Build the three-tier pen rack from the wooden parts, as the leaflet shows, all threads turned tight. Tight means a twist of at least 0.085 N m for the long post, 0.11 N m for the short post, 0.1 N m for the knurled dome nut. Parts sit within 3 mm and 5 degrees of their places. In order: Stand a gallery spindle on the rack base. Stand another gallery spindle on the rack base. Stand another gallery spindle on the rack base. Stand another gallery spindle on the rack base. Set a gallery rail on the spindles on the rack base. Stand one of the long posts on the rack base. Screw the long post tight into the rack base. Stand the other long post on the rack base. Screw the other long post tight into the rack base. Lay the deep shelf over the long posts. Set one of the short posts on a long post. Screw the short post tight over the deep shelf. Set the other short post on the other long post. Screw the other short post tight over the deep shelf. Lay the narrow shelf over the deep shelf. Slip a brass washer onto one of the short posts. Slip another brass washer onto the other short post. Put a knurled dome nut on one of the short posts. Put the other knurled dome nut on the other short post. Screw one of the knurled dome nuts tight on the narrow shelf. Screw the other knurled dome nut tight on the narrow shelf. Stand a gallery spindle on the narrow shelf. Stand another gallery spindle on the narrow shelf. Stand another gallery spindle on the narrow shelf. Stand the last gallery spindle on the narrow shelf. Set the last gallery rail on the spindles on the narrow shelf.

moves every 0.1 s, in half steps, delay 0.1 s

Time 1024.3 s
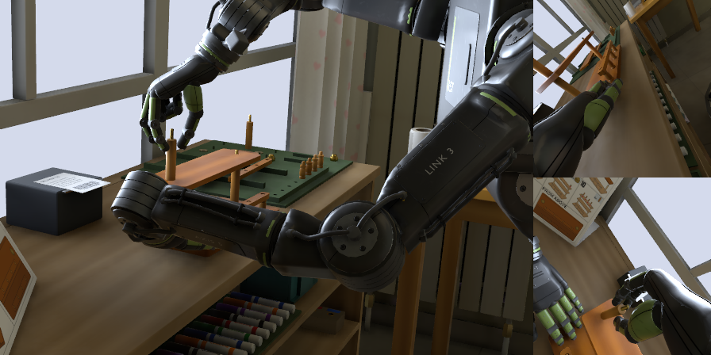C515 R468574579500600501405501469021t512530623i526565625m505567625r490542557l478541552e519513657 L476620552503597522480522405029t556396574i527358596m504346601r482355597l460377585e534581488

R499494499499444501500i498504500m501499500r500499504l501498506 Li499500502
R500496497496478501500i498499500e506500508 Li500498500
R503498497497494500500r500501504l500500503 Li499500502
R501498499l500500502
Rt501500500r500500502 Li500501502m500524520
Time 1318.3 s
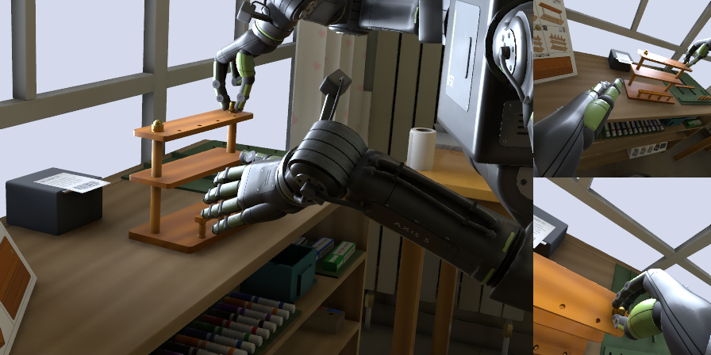C515 R488566629499600499423500564009t514535624i524557625m506562627r490543556l478541551e541527682 L513576513535557575592493462029t556396574i527357596m504347602r482353595l460377585e587574447

R504500501501442499500t500496500i500505500m500503500e551490533
R504500504501402499500t501492500i500510500m500507499r500499501l500499501
R503498506500392500500t501492500m500507499r500499504l500499504
R501498504500396500500m500504499l500499503
R500498506500402500500t500498500m500500499r500499507l501499506
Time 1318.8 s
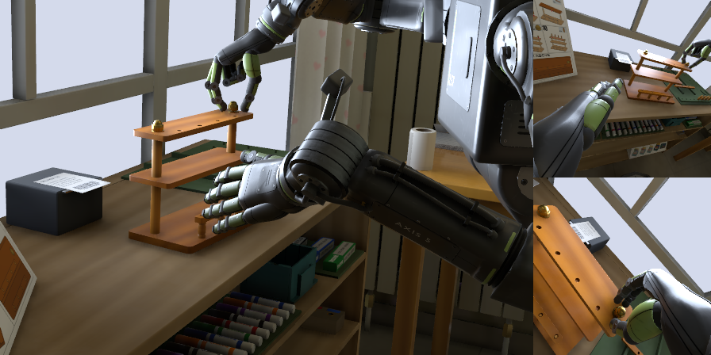C515 R489566630500600500400500493027t515527624i524566625m506570626r490541559l478540554e560525692 L514576513534557575592493462029t556396574i527357596m504347602r482353595l460377585e587574447

R499498504499408499500m500498500
R499498504497412500500m500498500r500499505l501499504
R499498504499414501500r500500502
R499498504499414501500
R499498501499408499500r500500501
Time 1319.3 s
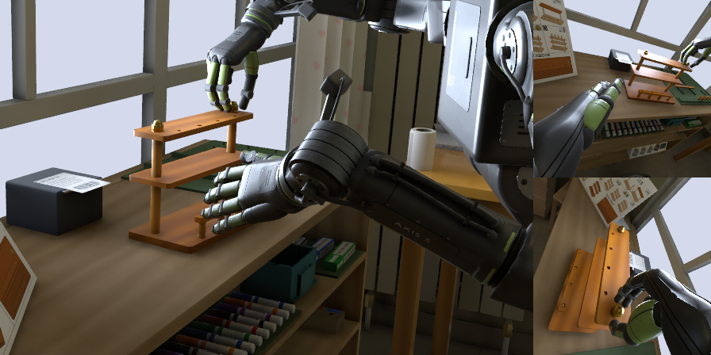C515 R488566631500600501437500423026t515526624i524567625m506568625r490541565l479539559e563526693 L514576513535557575592493462029t556396574i527357596m504347602r482353595l460377585e587574447

R499498501499400499500e440504478
R500498500500392500500
R500496500499386501500
R500498500499382499500
R500498500500382500500e407502437
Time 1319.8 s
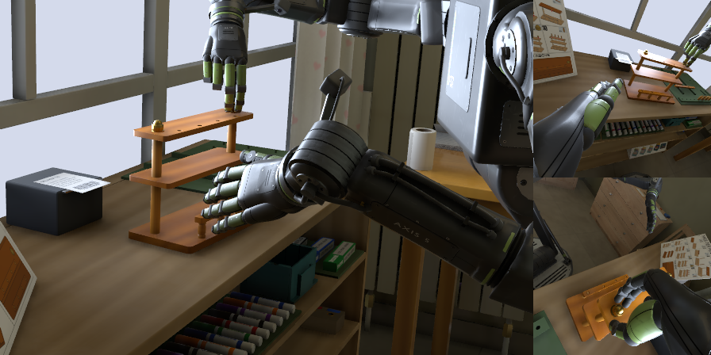C515 R487566631500600499541500409026t515526624i524567625m506568625r490540566l479539559e543528684 L514576513535557575592493462029t556396574i527357596m504347602r482353595l460377585e587574447

R501498499500404500500t500505500i500495500m500495500
R503496500501448499500
Rt500505500i500495500m500495500
Rt500505500i500495500m500495500
R501500501t500504500i500495500m500495500
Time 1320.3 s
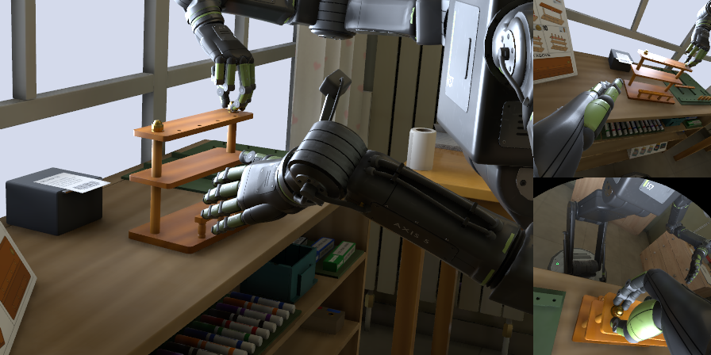C515 R488566631500600499569500427015t515532624i524561625m506563626r490540566l479539559e534528677 L514576513535557575592493462029t556396574i527357596m504347602r482353595l460377585e587574447

Rt500505500i500495500m500500499
Rt500503500i499500500m500501499
Rt501504499i499498499m500497499r500500499
Rt501507497i498495498m500493498r500500497l500500498
Rt501510496i499492497m500491497l501500497
Rr500500497
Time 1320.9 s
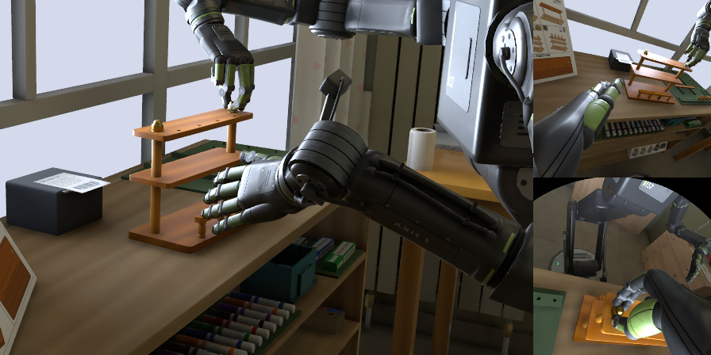C515 R487566631500600500568500427010t515535624i524560626m506561625r490540564l478539558e534528676 L514576513535557575592493462029t556396574i527357596m504347602r482353595l460377585e587574447

Rt500506498i499495498m500495498r500500497l501501497
Ri499496499
Rt500507498r500500497l500501498
Rm500496499r500501497l500500498
R504498501501522501500
R504500501501568501500r500501497l500501498
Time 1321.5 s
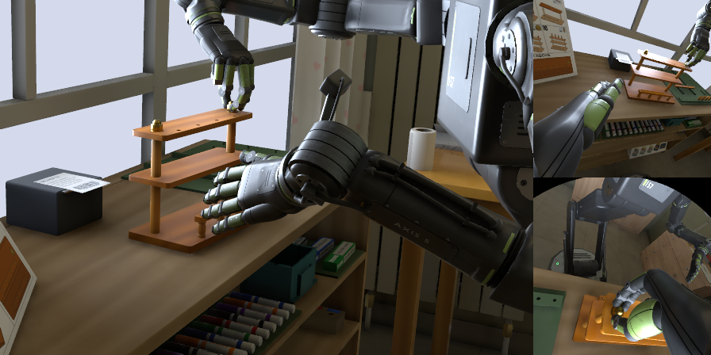C515 R487566631500600500567500426010t515534624i524559625m507561625r490541559l479540554e535528678 L514576513535557575592493462029t556396574i527357596m504347602r482353595l460377585e587574447

R506500503501602501500e581494560
R506500503499616501500t501508498m499494498r500501498
R506500500499616501500t502509497i499495498m499493497l500501499
R504500499499612501500t503509497r500501499
R504500499499608501500r500501499
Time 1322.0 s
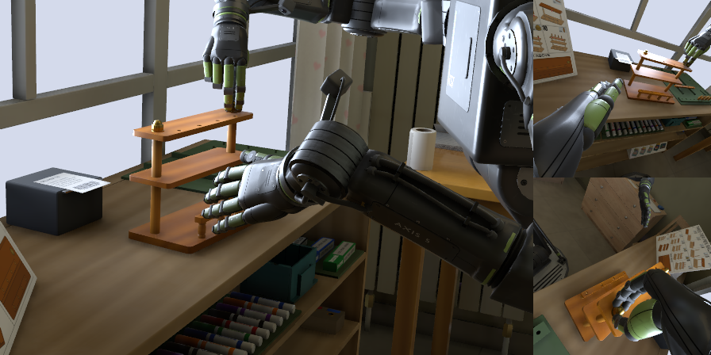C515 R488566631500600501480501402009t514536624i524558625m506561626r490542557l478541551e557527691 L514576513535557575592493462029t556396574i527357596m504347602r482353595l460377585e587574447

R503500497499598501500
R503498497499590501500
R503500497500588500500
R503500497501588501500
R501500496501588501500
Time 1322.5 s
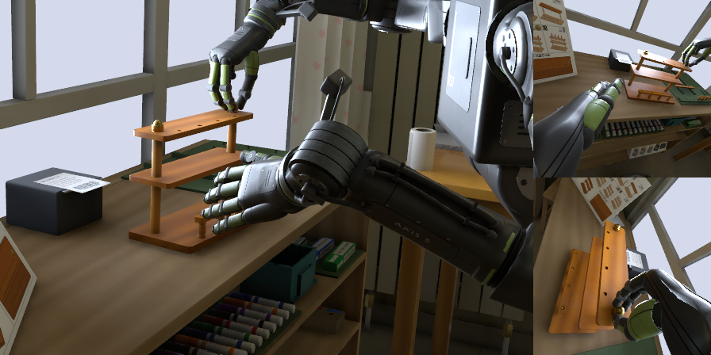C515 R489566630500600500409500459008t514536623i524558625m506560625r490543556l478542551e565525694 L514576513535557575592493462029t556396574i527357596m504347602r482353595l460377585e587574447

R501498496500592500500
R501498496500598500500
R499500496501606501500e409500461
R499498496503612500500
R499496496503590500500t502505499i499498500m500497499
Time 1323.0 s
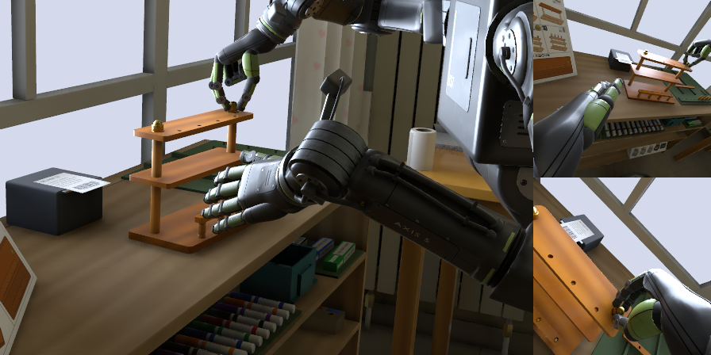C515 R488566630499600499408500539009t514535624i524558625m506560625r490543556l478542551e546526686 L514576513535557575592493462029t556396574i527357596m504347602r482353595l460377585e587575447

R499498496503544500500t500501500i500501500m500500501
R501498499501486499500t500498500i500503500m500502500
R504500501500430497500t500496500i500505500m500504500
R503500503500398497500t501493500i500508500m500506499r500499502l500499501
R504498504499390499500t501493500m500506499r500497503l500500503
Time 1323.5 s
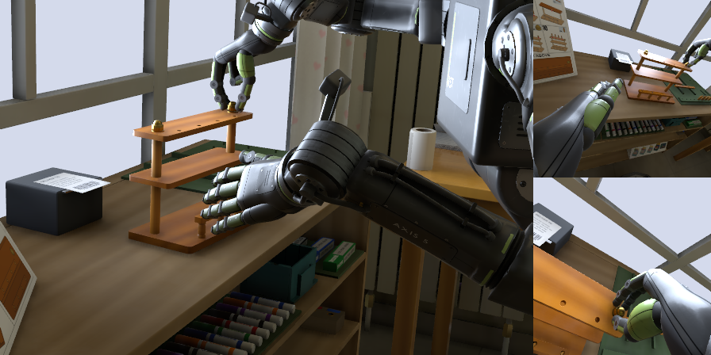C515 R488566630500600500407500537015t514532624i524561625m506564626r490543556l478542551e552526689 L514576513535557575592493462029t556396574i527357596m504347602r482353595l460377585e587575447

R501498504499394499500m501503499r500498506l500499503
R500498503499404501500m501501500r500499504l501498506
R500498503499410501500r500500503
R500498503497412500500r500500502l500500503e514494506
R500498503497412500500r500500502l500500502
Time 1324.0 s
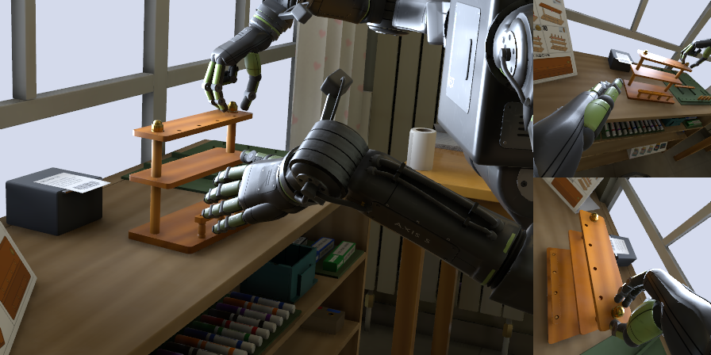C515 R488566631500600501414501450026t514526624i524567625m507568625r490540562l479539558e564526694 L514576513535557575592493462029t556396574i527357596m504347602r482353595l460377585e587575447

R499496501497412500500r500500502
R499498501499406499500r500500502
R499498501500398500500r500500502
R499498501500390500500
R500498500500386500500e413506454
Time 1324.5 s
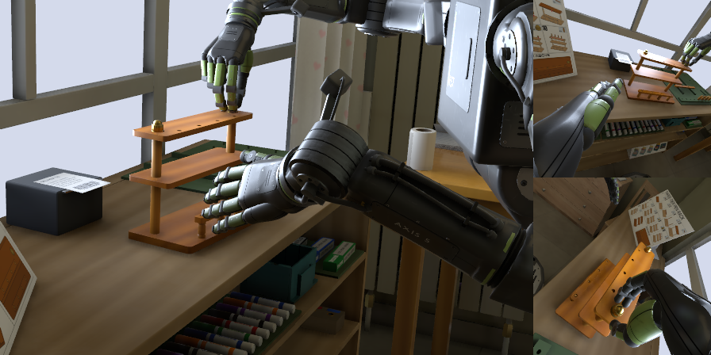C515 R487566632500600501494501400026t514526624i524567625m507568625r490540565l478539559e551528689 L514576513535557575592493462029t556396574i527357596m504347602r482353595l460377585e587575447

R500498500499384499500
R500496500500384500500t501501500i500499500m500498500
R501498499501416499500t501503500i500496500m500495500
R501498499503464500500
R503498503503492500500t500503500i500496500m500495500
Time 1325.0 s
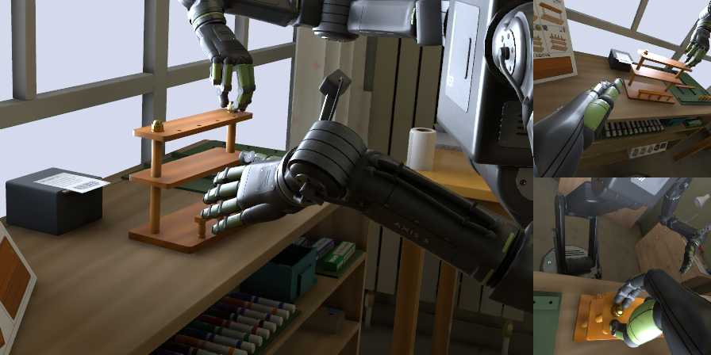C515 R487566631500600500567500426021t515528624i524564625m507564625r490540566l478539559e534529677 L513576513535557575592493462029t556396574i527357596m504347602r482353595l460377585e587574447

Rt500502500i499496500m500495500
R501498501t500502501m499500500
Rt500498501i500496501
Rt500499500i499500500m500498499
Rt500504499i499498499m500495499r500500499l501500499
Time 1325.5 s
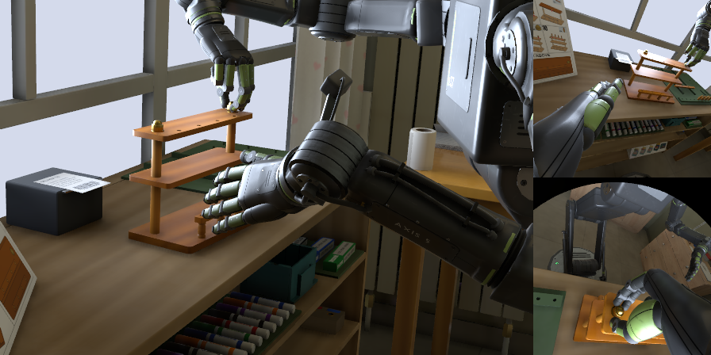C515 R487566631500600500567500426017t515529625i524561626m506563625r490540566l478539559e534529676 L514576513535557575592493462029t556396574i527357596m504347602r482353595l460377585e587574447

Rt501510497i499496498m500493498r500500497l501500497
Rt501510497
Rt501508498i500495499m500494498r500500497
Rr500500497l500500498
Rm500493498l500500498
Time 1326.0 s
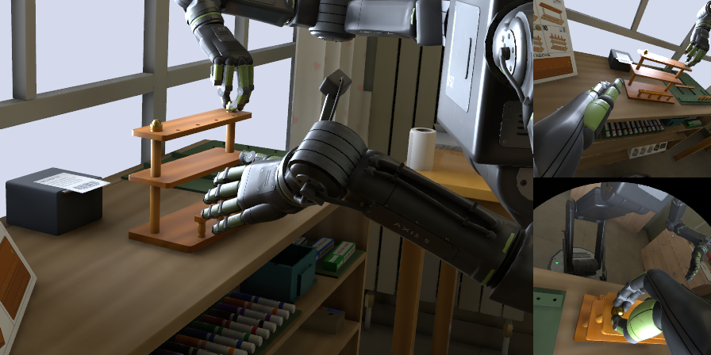C515 R487566631500600500567500426010t516534623i524559625m506560625r490540562l479539556e534529676 L514576513535557575592493462029t556396574i527357596m504347602r482353595l460377585e587574447

Rr500500497l500501498
Rt500507498r500500497l500501498
Rl500501498
R501498501500502500500
R504498501500534500500r499501498l500501498e526494522
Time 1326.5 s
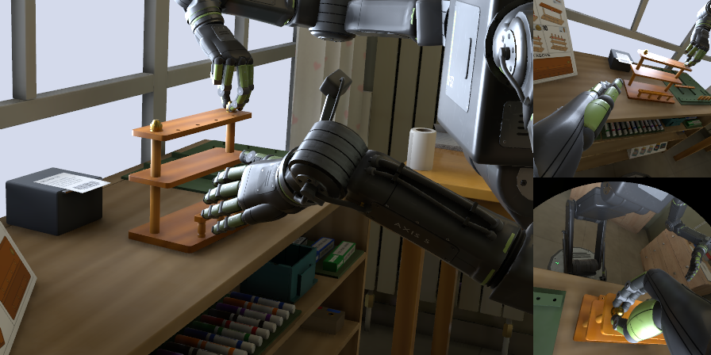C515 R487566631500600500565500424010t516534623i524558625m506559625r491540558l479541553e534529676 L514576513535557575592493462029t556396574i527357596m504347602r482353595l460377585e587574447

R504500501501580501500
R506500503500608503500
R507500501499618501500t501507498r500502499
R506500500499616501500
R504500501500610500500e582482539
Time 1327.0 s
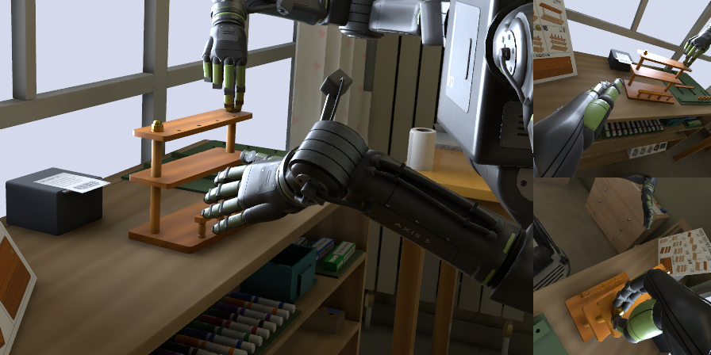C515 R488566631500600501473501404010t516534623i524558625m506559626r490542556l478542551e554528690 L514576513535557575592493462029t556396574i527357596m504347602r482353595l460377585e587575447

R506500500500604500500
R504500499499596501500
R504500499500590503500
R503500497501588501500
R503500497500588500500
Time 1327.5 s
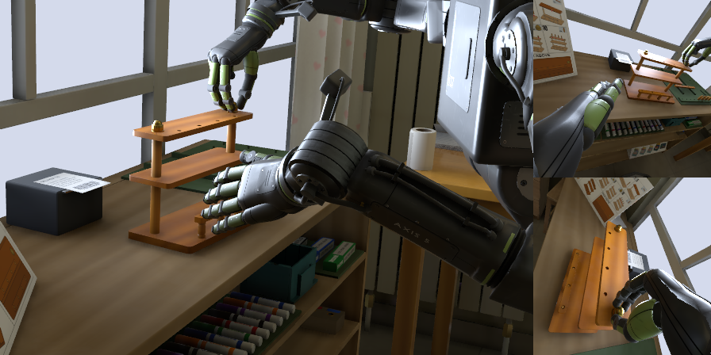C515 R488566631500600501413500450010t516534623i524558625m506559625r490542556l478542551e565525694 L514576513535557575592493462029t556396574i527357596m504347602r482353595l460377585e587574447

R501500496500590500500
R501500496501598501500
R501500496501608501500
R500500494501614501500
R500500494501608501500t501505499i499497499m500495498
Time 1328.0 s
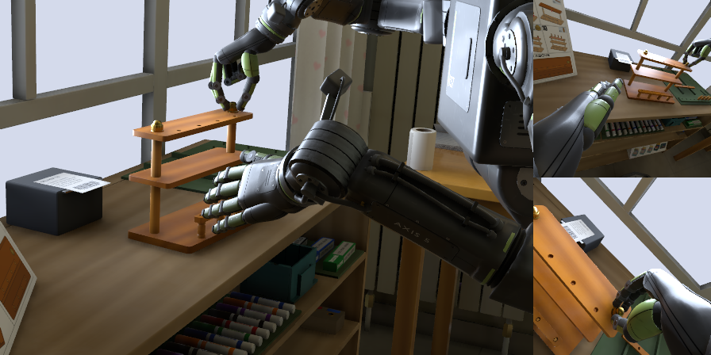C515 R488566630500600499408500539010t516534623i524558625m506559625r490542556l478542551e549527687 L514576513535557575592493462029t556396574i527357596m504347602r482353595l460377585e587574447

R500498494503570500500t500502500i500499500m500498500
R501498496501518499500t500499500i500501500m500501500e477496483
R501500499500458500500t501497500i500504500m500503500
R501500501499412499500t501495500i500506500m500505499
R504500504499394499500t500493500i500508500m500507499r500500503l500499501
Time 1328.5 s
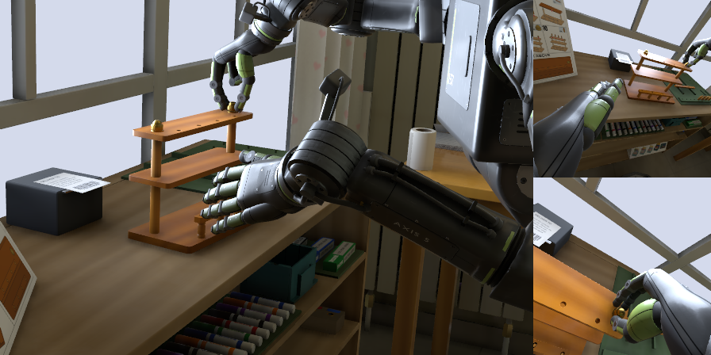C515 R488566630501600500404501528018t516530624i524562625m506564625r490542556l478542551e549527687 L514576513535557575592493462029t556396574i527357596m504347602r482353595l460377585e588574448

R501498504500392500500t500496500r500499504l501498505
R501498504499398501500t499498500m500503500r500498507l500499504
R500496503499406501500r500500504l500499503
R500498503497412500500m500499500r500500504l500500502
R497498503497414500500r500500502
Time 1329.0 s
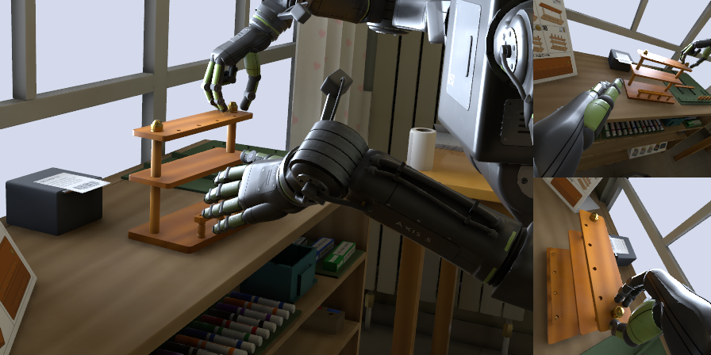C515 R488566631500600501417501444026t515526624i524567625m506568625r490541563l478540556e564526694 L514576513534557575592493462029t556396574i527357596m504347602r482353595l460377585e588574447

R499498504497414500500r500500502l500500502
R500498503499408501500r500500502
R500498500500400500500l500500502e446506481
R500498500500394500500r500499501
R497496500500390500500r500499501l501500501
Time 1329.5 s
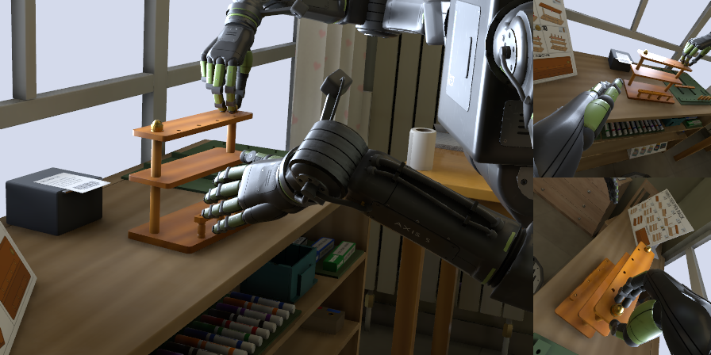C515 R487566632500600501483501402026t515526624i524567625m506567625r490541566l478540559e554528690 L514576513535557575592493462029t556396574i527357596m504347602r482353595l460377585e587575447

R500496500499388499500
R500498500500386500500l501499501e412504441
R501498499500412500500t500504500i500496500m500495500
R501498499501456499500
Rm500495500
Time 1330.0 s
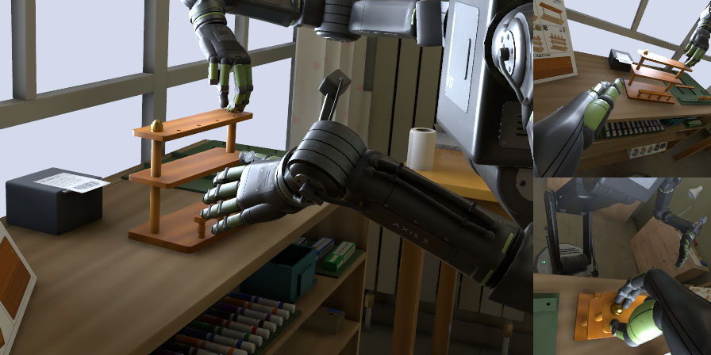C515 R487566631500600499559499420020t515529624i524565625m506564625r490540566l479539560e536529678 L513576513535557575592493462029t556396574i527357596m504347602r482353595l460377585e587575447

Rt500503500m500495500
Ri500501500m500498500
R501498501t500503501m500501500
Rt500503500
Rt500504500
Rt500505500
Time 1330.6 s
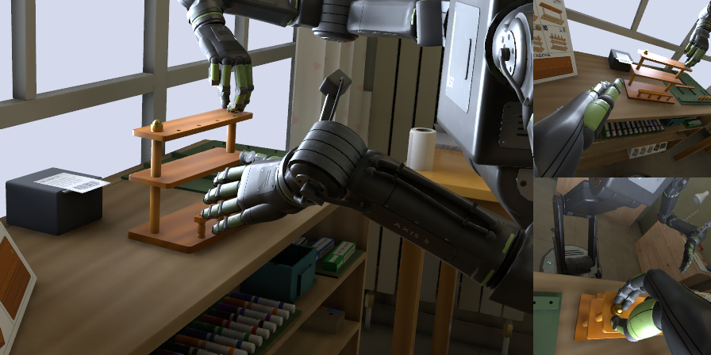C515 R487566631500600500560500420015t515534624i524565625m506564626r490540566l479539560e536529678 L514576513535557575592493462029t556396574i527357596m504347602r482353595l460377585e587575447

Rm500499500
Rt500504500
Rt500501499i500499500m500498499
Rt500505498i499497500m500496499r500500498l500501498
Ri499497499m500496498r500500497l500500497
Rt501506498i499497499
Rt501507498i500497499m500496498r500500497l501500497
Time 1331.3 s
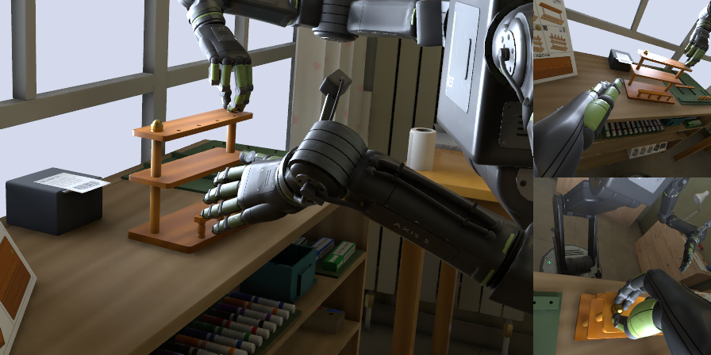C515 R487566631500600500560500420011t515537624i523564625m506562625r490540564l479539557e536529678 L514576513535557575592493462029t556396574i527357596m504347602r482353595l460377585e587575447

Rr500500497
Rl501501498
Rr500500497l500501498
hold
Rr500500497l500500498
R504496501
Rr500501498l500501498
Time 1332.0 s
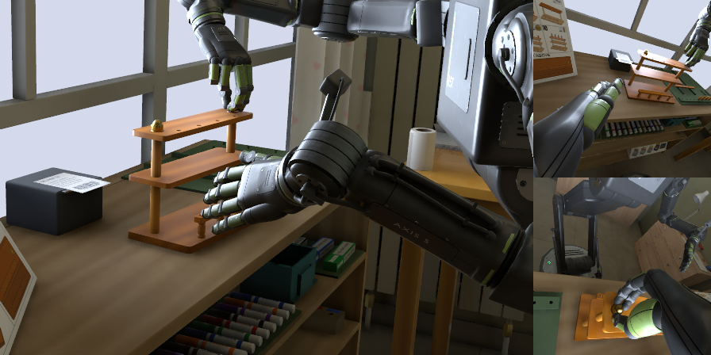C515 R487566631500600500560500420011t515537624i524564625m506562625r490540559l479540553e536529678 L514576513535557575592493462029t556396574i527357596m504347602r482353595l460377585e587575447

hold
Rt500508497i499497499
Rt501509497i499496499m500495499r499501499l500501499
R504498501500508500500t501510497
R506498503501546501500m500495498r499501499
R509498503501588501500m500495498r500502499
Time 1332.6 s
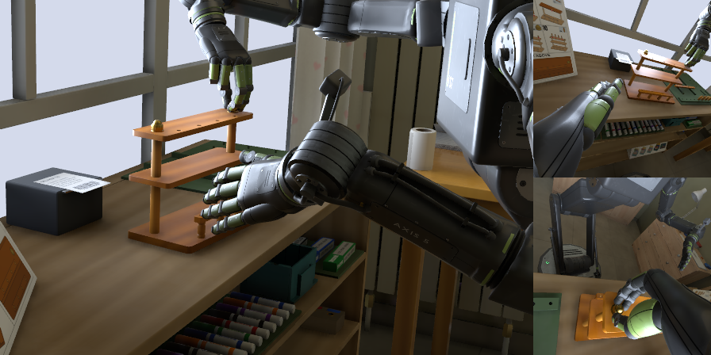C515 R487566632500600501540501408010t514538624i523564625m506562625r490542556l478542551e539529680 L513576513535557575592493462029t556396574i527357596m504347602r482353595l460377585e587575447

R509498503500608500500e592488560
R510498501499612501500
R508498500499610501500
R510500498499606501500
R508500497499600501500
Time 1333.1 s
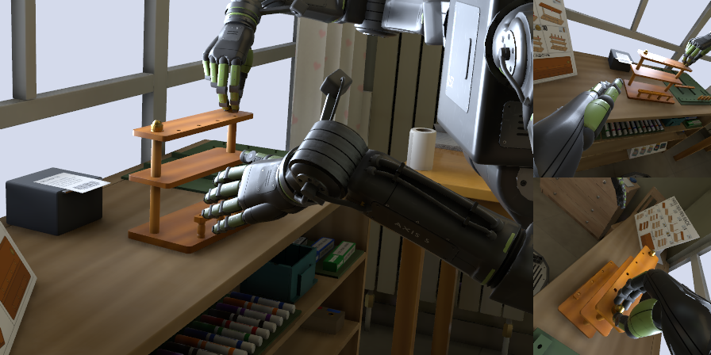C515 R489566632500600501453500412010t514539624i523563625m506563625r490543556l478542551e561527693 L514576513535557575592493462029t556396574i527357596m504347602r482353595l460377585e587575447

R507500496500592500500
R507500496500588500500
R506500494501588501500t504508497
R506500494501588501500
R504500493500592500500
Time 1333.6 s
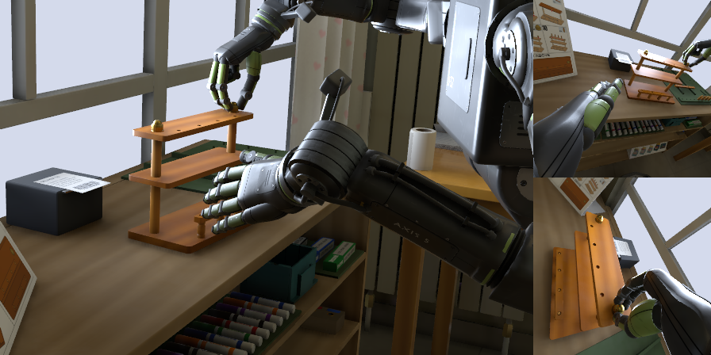C515 R490566631500600500403500474010t514539624i524564625m506563625r490543556l478542551e565526694 L514576513535557575592493462029t556396574i527357596m504347602r482353595l460377585e587575447

R503500491500602500500
R500500492501608501500
R500500492501612501500e389506442
R499498493501588501500t501504499i500498499m500497499
R500496494503544500500t500501500i500501500m500501500e453494471
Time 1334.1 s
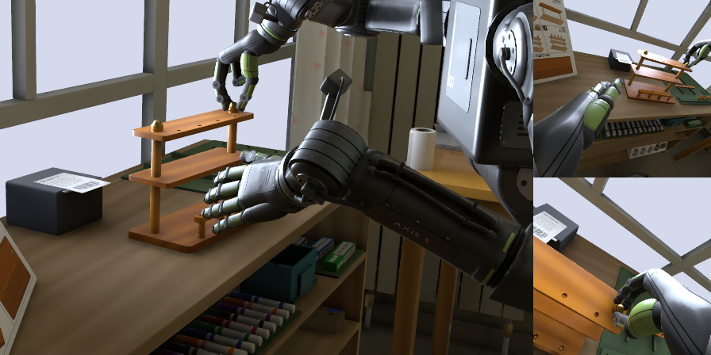C515 R489566630499600499421500561010t515538624i524564625m506563625r490543556l478542551e543528683 L514576513535557575592493462029t556396574i527357596m504347602r482353595l460377585e587575447

R501498499501486499500t500498500i500503500m500502500
R501498501501432499500t500496500i500505500m500504500
R500498503499402499500t500490500i500506500m500505500r500499502l500499501
R500500503499394499500t501489500i500502500m500505499r500497503l501497503
R500498506499396501500t501492501i500499501m500501500r500499505l500499504
